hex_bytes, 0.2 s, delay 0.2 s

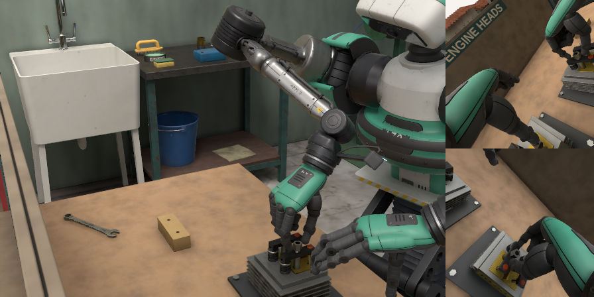R 127 524 823, 0 100 0, -82 0 -58, 13, tips 15 27 124, 15 67 125, 7 43 73, -10 40 66, -22 40 59. L 188 476 653, -35 94 5, 91 35 -22, 96, tips 15 12 123, 21 -106 124, 4 -106 125, -13 -107 122, -28 -104 102. Base. Camera 1441, -1 38 92, 100 2 0

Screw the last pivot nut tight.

80D7F780580D808377DD0800800800800800800800800800800800800800800800800800800800800800000800800800800800800800800800800800800800800800800800800
